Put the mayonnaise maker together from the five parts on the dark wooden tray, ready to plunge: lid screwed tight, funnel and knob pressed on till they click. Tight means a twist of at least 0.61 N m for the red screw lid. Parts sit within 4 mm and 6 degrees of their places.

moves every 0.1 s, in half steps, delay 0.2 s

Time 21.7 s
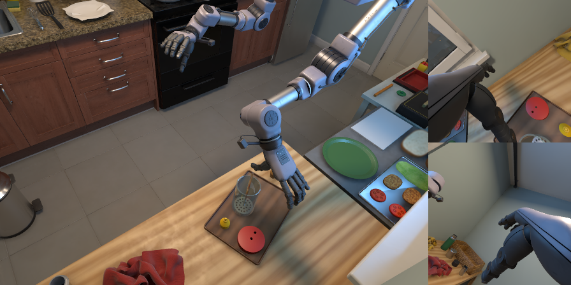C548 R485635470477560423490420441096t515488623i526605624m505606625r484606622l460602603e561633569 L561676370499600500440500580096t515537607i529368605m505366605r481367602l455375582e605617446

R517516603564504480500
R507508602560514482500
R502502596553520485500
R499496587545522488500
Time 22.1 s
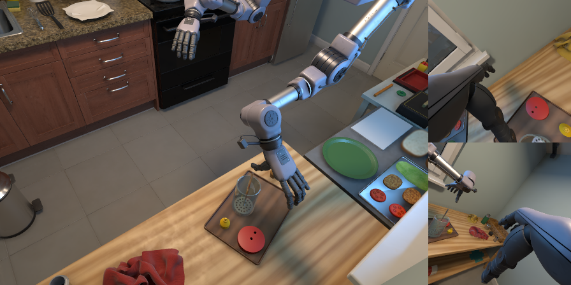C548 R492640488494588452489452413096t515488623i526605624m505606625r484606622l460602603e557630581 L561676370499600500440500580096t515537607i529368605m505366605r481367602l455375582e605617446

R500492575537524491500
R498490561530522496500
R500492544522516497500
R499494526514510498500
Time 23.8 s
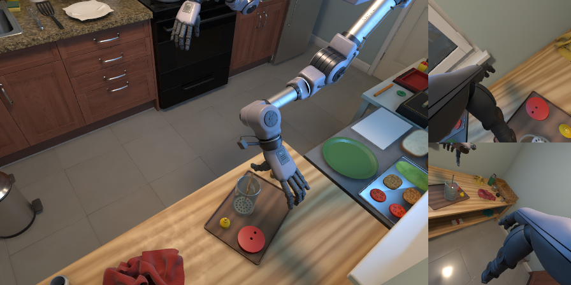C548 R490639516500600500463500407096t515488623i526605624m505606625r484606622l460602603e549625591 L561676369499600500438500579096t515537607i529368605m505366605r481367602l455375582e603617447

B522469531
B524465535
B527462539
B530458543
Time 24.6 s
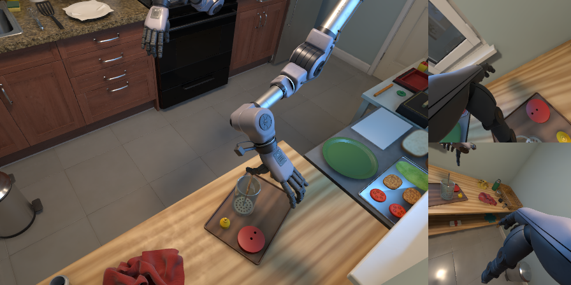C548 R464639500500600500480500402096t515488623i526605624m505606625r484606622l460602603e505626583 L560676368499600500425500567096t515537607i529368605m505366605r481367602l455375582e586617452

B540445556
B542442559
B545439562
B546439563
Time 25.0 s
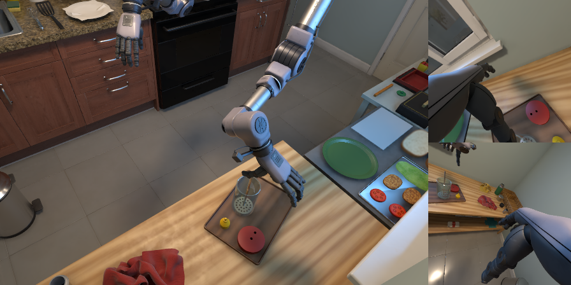C548 R441639480500600500497500400096t515488623i526605624m505606625r484606622l460602603e471626570 L558676367499600500415500553096t515537607i529368605m505366605r481367602l455375582e572617454

B546439563
B546438564
B547437564
B546438564
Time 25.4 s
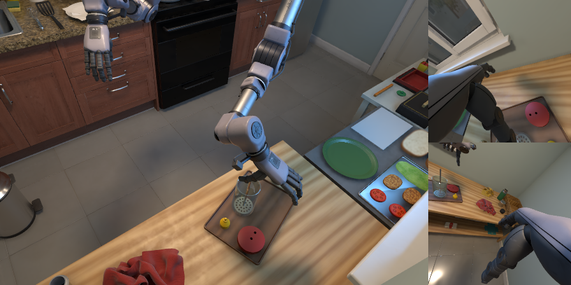C548 R422639456500600500515500401096t515488623i526605624m505606625r484606622l460602603e435626549 L557676365499600500407500536096t515537607i529368605m505366605r481367602l455375582e555617453

B547437565
B545439563
B545439562
B543441560
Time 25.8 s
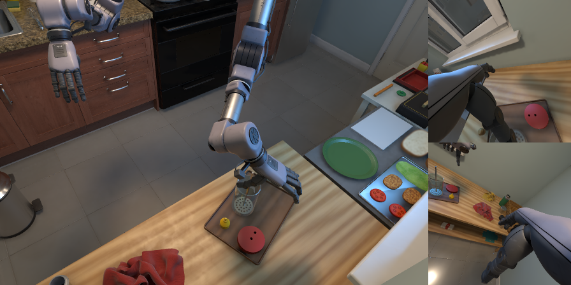C548 R408639431500600500531500405096t515488623i526605624m505606625r484606622l460602603e403626522 L556676363499600499402499521096t515537607i529368605m505366605r481367602l455375582e538617449

B542443559
B540445556
B538448552
B536450550
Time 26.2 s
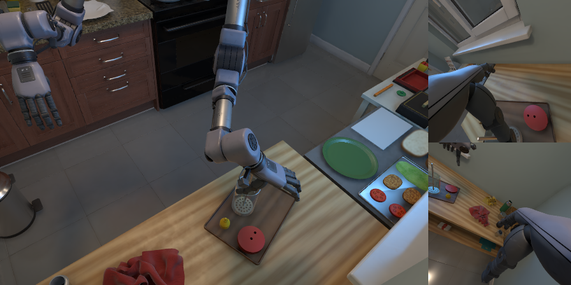C548 R397639398500600500549500413096t515488623i526605624m505606625r484606622l460602603e377626490 L556676361499600499400499501096t515537607i529368605m505366605r481367602l455375582e523617442

B534453548
B531457544
B528461540
B525465535
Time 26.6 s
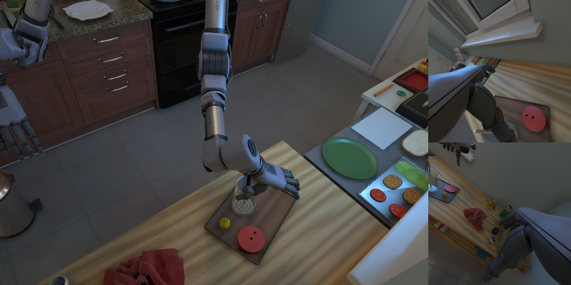C548 R394639375500600500560500420096t515488623i526605624m505606625r484606622l460602603e360625461 L556676359500600499401499488096t515537607i529368605m505366605r481367602l455375582e511617435

B523468533
B519472528
B516477523
L500500502502500500500 B512481518
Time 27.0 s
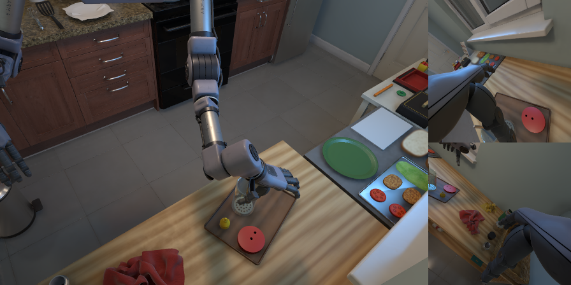C548 R393639354500600500570500428096t515488623i526605624m505606625r484606622l460602603e350625438 L556676358500600499403500476096t515537607i529368605m505366605r481367602l455375582e504617428

B510486514
L500500500 B506491509
B503496505
hold
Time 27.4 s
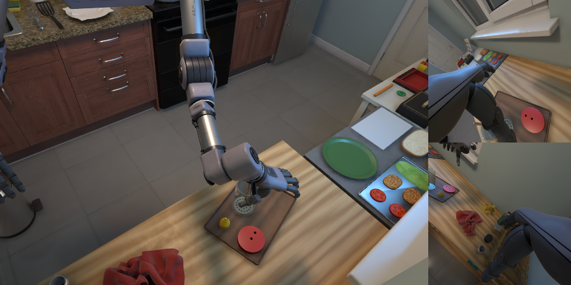C548 R394639344500600500574500432096t515488623i526605624m505606625r484606622l460602603e346625426 L556676357500600500404500471096t515537607i529368605m505366605r481367602l455375582e500616424

hold
hold
hold
R500502500 L500502500
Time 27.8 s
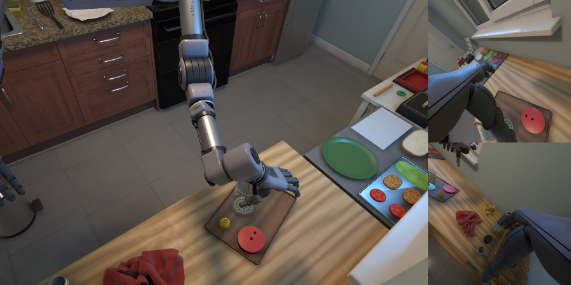C548 R395639343500600500574500433096t515488623i526605624m505606625r484606622l460602603e346625424 L557676357500600500405500470096t515537607i529368605m505366605r481367602l455375582e500616424

R500508500e500508500 L500508500e500508500
R500516500e500518500 L500516500e500518500
R500526500e500528498 L500526500e500528500
R500536500e500536498 L500536500e500536500
R500544500e500542502 L500544500e500542500
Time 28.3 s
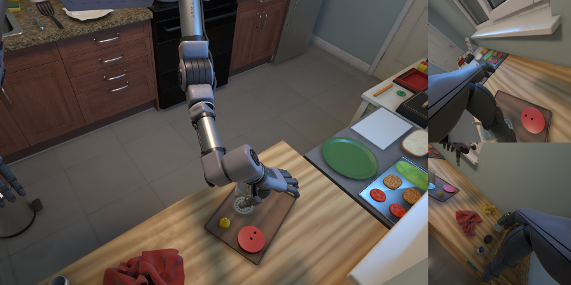C548 R395641343500600500574500433096t515488623i526605624m505606625r484606622l460602603e346627424 L557678357500600500405500470096t515537607i529368605m505366605r481367602l455375582e500618424

R500554500e503546506 L500552500e500542500
R500552500e502546504 L500552500e502542498
R500548500e502544502 L500548500e500542500
R500542500e500544500 L500544500e500544500
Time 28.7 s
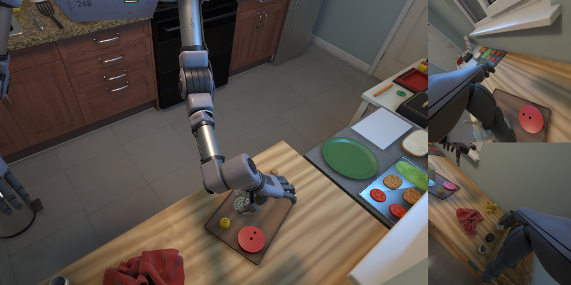C548 R394650342500600500574500433096t515488623i526605624m505606625r484606622l460602603e346636425 L557687357500600500405500470096t515537607i529368605m505366605r481367602l455375582e500626424

R500546500e500546500 L500546500e500546500
R500544500e500544500 L500544500e500546500
R500542500e500544498 L500542500e500544500
R500542500e500544500 L500542500e500544500
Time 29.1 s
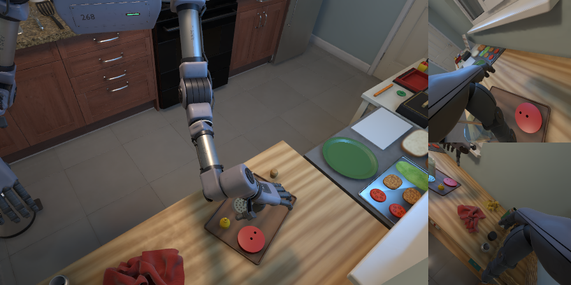C548 R395660343500600500574500433096t515488623i526605624m505606625r484606622l460602603e346645425 L557696357500600500405500470096t515537607i529368605m505366605r481367602l455375582e500635423

R500542500e500544498 L500542500e500544500
R500544500e500544500 L500544500e500544500
R500542500e500542500 L500542500e500544500
R500542500e500542500 L500544500e500542500
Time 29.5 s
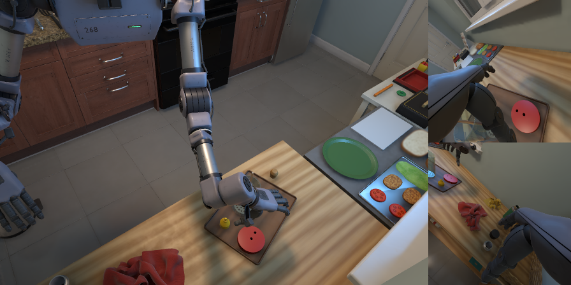C548 R394669342500600500574500433096t515488623i526605624m505606625r484606622l460602603e346654425 L557705357500600500405500470096t515537607i529368605m505366605r481367602l455375582e500644423

R500544500e500544500 L500544500e500544500
R500546500e500544500 L500546500e500544500
R500544500e500544500 L500542500e500544500
R500542500e500544500 L500542500e500544500
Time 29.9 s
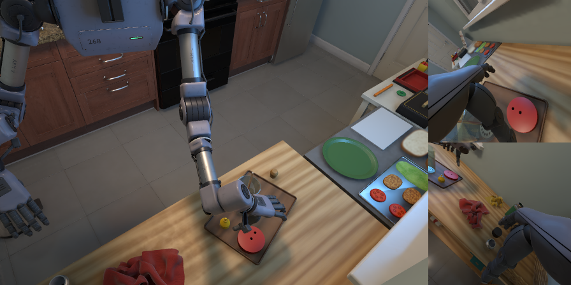C548 R395678342500600500574500433096t515488623i526605624m505606625r484606622l460602603e346663425 L557715357500600500405500470096t515537607i529368605m505366605r481367602l455375582e500653423

R500542500e500544500 L500542500e500544500
R500542500e500544500 L500544500e500544500
R500542500e500542500 L500544500e500544500
R500544500e500544500 L500544500e500544500
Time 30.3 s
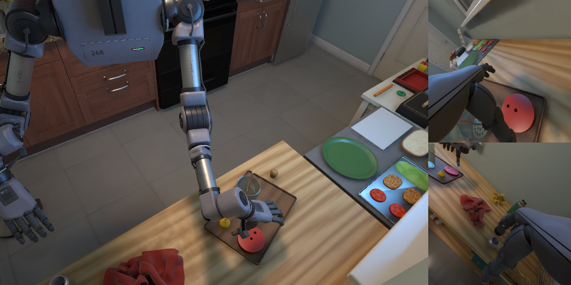C548 R395687343500600500574500433096t515488623i526605624m505606625r484606622l460602603e346672425 L557724357500600500405500470096t515537607i529368605m505366605r481367602l455375582e500662423

R500542500e500544498 L500542500e500544500
R500536500e498540496 L500534500e500544502
R500526500e495534493 L500524500e498540502
R500516500e495522495 L500516500e498526502
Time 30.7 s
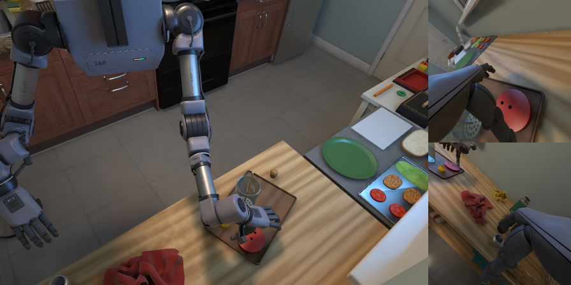C548 R395696343500600500574500433096t515488623i526605624m505606625r484606622l460602603e346681425 L557733357500600500405500470096t515537607i529368605m505366605r481367602l455375582e500671423

hold
hold
L500490498i500502501m500501500r500500501l500501502
R500502500 L498480500t500498501i499505505m500504504r500504504l501504505
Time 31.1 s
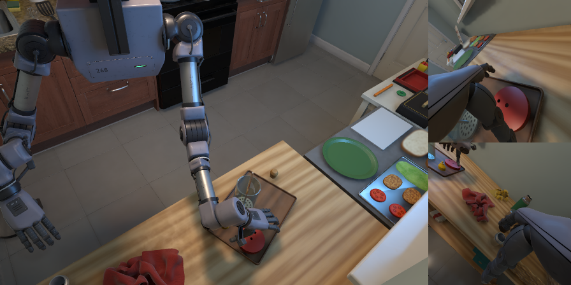C548 R395699343500600500574500433096t515488623i526605624m505606625r484606622l460602603e345686424 L557736357500600500405500470096t515537607i529368605m505366605r481367602l455375582e500677424

L496464499t500495503i499508507m500508507r501507507l502507508
L494456499t500493507i499510509m500510509r501510509l502508509
L494462497500502500500t500489509i499511509m500511509r501511509l502509509
L496478499t500490507i499511508m500511508r501511508l502508508
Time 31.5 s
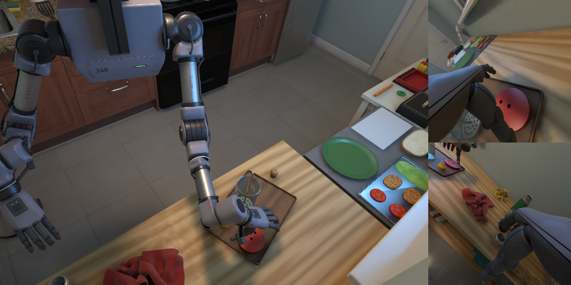C548 R395699343500600500574500433096t515488623i526605624m505606625r484606622l460602603e346686424 L556732357500600500405500470096t515536608i528372609m505370609r481371606l456379587e499677424

Lt500495503i499506504m500505504r501506504l501504503
L500498500i500504502m500505503r500505503l501504503
L500500500
Lt500499500
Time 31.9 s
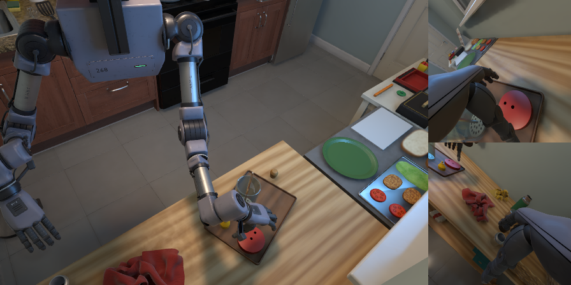C548 R395699342500600500574500433096t515488623i526605624m505606625r484606622l460602603e346686424 L556726357500600500404500470096t515525617i527385619m505383619r483383616l458388596e498678424

Lt500497500
Lt499500500
L500504500t499496502i500503502m500502501
L500514500t500498500i500500501m500500501
L500526502t500494502i500502500m500501500
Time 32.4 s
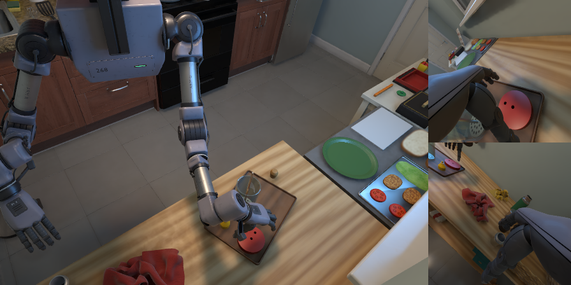C548 R395699342500600500574500433096t515488623i526605624m505606625r484606622l460602603e346686424 L556726357500600500404500470096t515522618i527386619m505386621r483386617l459394601e498678424

L502544502500498500500t500489503i500505501m500503500
L502556502t500501500i500499500m500499500
L502556502i500497499m500498500
L500548502
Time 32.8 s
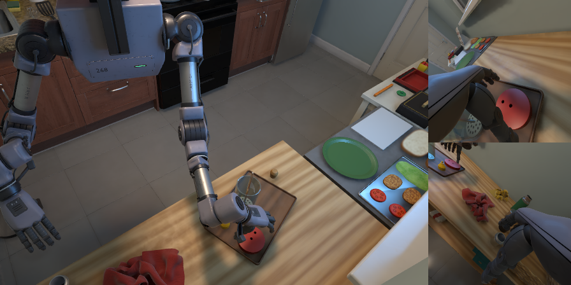C548 R395699342500600500574500433096t515488623i526605624m505606625r484606622l460602603e346686424 L556732357500600500405500470096t515516620i526390621m505388621r483386617l459394601e498677424

L500536500
L500526500
hold
L500504500
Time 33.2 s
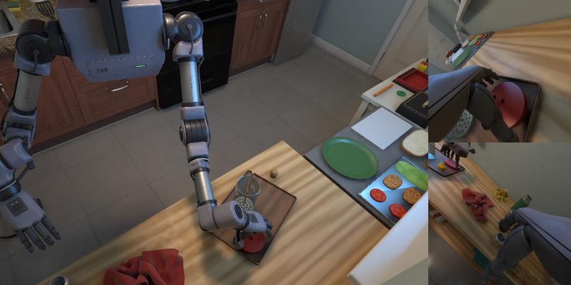C548 R395699343500600500574500433096t515488623i526605624m505606625r484606622l460602603e346686424 L556741357500600500405500470096t515520619i527387620m505386621r483386617l459394601e500676423

Lt500499500m500501500l500499499
Lt500496502i500503502m500504502r500503502l501507504
Lt500492504i499506504m500508504r501507504l502509505
Lt500490505i499509505m500510504r501509504l502509504
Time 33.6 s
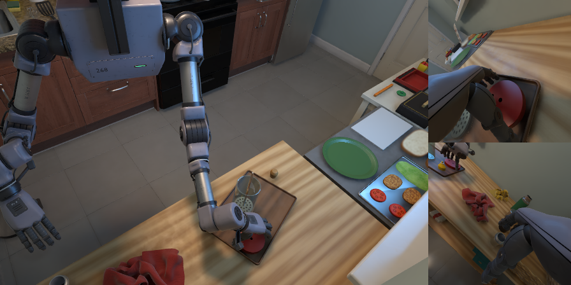C548 R395699342500600500574500433096t515488623i526605624m505606625r484606622l460602603e346686424 L556743357500600500405500470096t515520619i527387620m505386621r483386617l459394601e500676422

Lt500490504i499511504m500511502r501511503l501503502
Lt500491502i499511502m500511501r501511501l500501500
Lt500498500i499506501m500505500r501506500l500499500
Lt500497501i500501501m500500501r500504500l500498499
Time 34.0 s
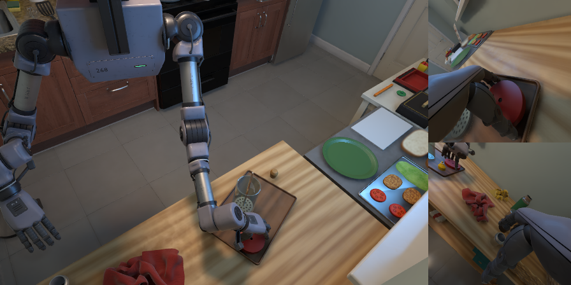C548 R395699342500600500574500433096t515488623i526605624m505606625r484606622l460602603e346686424 L556743357500600500405500470096t515510624i526395625m505397625r484396621l462407608e500676422

Lt500489503i500503502m500501501
Lt500481504i500508502m500503500
Lt501483503
Lt501482503i499512502m500507500r500502500l500501501
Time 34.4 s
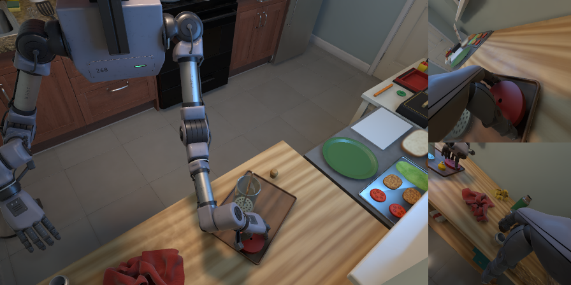C548 R395699342500600500574500433096t515488623i526605624m505606625r484606622l460602603e346686424 L556743357500600500405500470096t515510624i526397625m505398626r485403622l462405607e500676422

Li499512502m500508500l500502501
Li499512502r500502500
Lt502483503r500502500
hold
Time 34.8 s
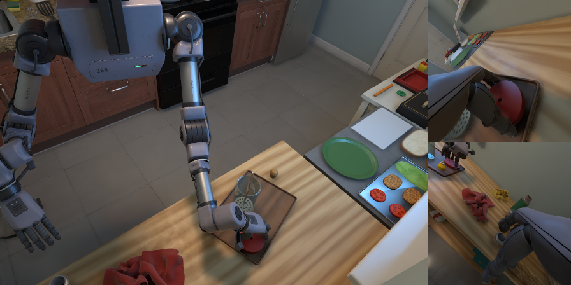C548 R395699342500600500574500433096t515488623i526605624m505606625r484606622l460602603e346686424 L556743357500600500405500470094t514508624i525399625m505399625r485404622l462406607e500676422

L500490500
L500472500
L507444505498504502500
L520418514497512508500
L527396523496518513500
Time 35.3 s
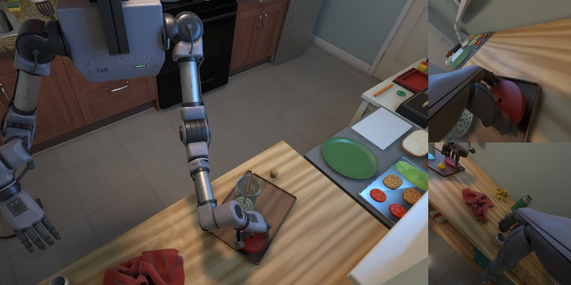C548 R395699342500600500574500433096t515488623i526605624m505606625r484606622l460602603e346686424 L556739357499600500405499470094t515509624i525399625m505399625r485405622l462406607e499676423

L528378529496524515500
L520370534494530513500
L513370539493534509500
L506372548495540507500
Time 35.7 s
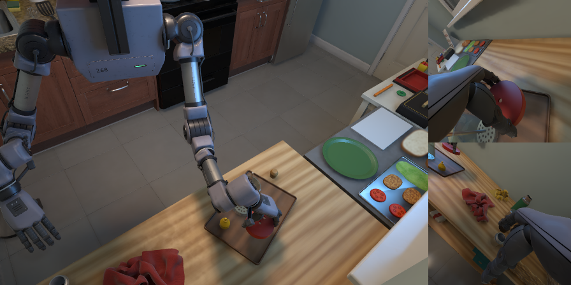C548 R395699342500600500574500433096t515488623i526605624m505606625r484606622l460602603e346686424 L561717362491600497402490484094t515509624i525399625m505399625r485405622l462406607e502681430

L501376554494548503500
L488390566494562499500i500509502m500507501r500502500
L474408580495576495500
L463446585496584488500
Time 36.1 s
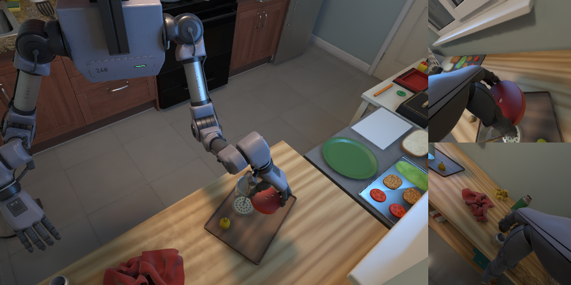C548 R395699342500600500574500433096t515488623i526605624m505606625r484606622l460602603e345686424 L561691372487599495402487515094t515509624i525399625m505399625r485405622l462406607e509684437

L456484578498586482500
L456506564500574482500
L469514540500550488500
L482510518501528494500
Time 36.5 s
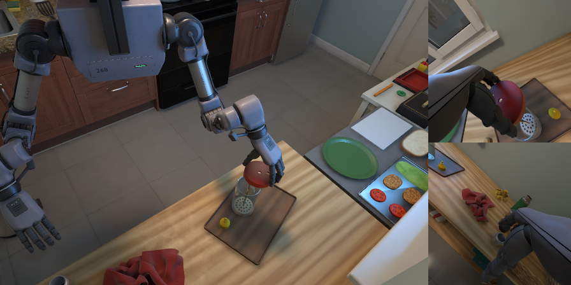C548 R395699342500600500574500433096t515488623i526605624m505606625r484606622l460602603e346686424 L555682387494600499422496562094t515509624i525399625m505399625r485405621l462406607e518689458

hold
L498502500
Lt500482504i500510502
hold
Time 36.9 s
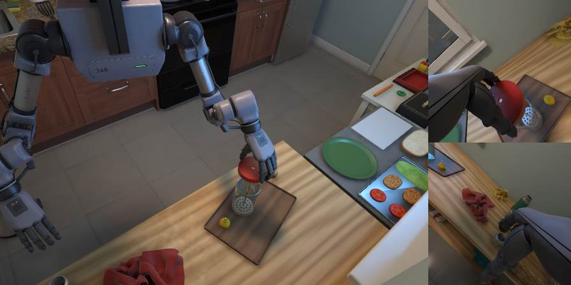C548 R395699342500600500574500433096t515488623i526605624m505606625r484606622l460602603e346686424 L550684393500600500439500579094t515509624i525399625m505399625r485405621l462406607e520690470

hold
L504510498
L506520497
L504526498
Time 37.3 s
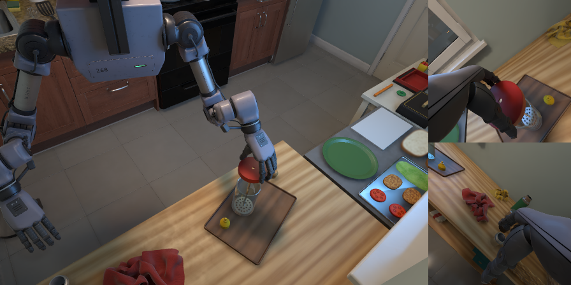C548 R395699342500600500574500433096t515488623i526605624m505606625r484606622l460602603e346686424 L551684393500600500439500579095t515509624i525399625m505399625r485405621l462406607e520690470

L502524500
L500524500498492500500t500482504i500509502
L500524500498482500500
L498528500500456500500
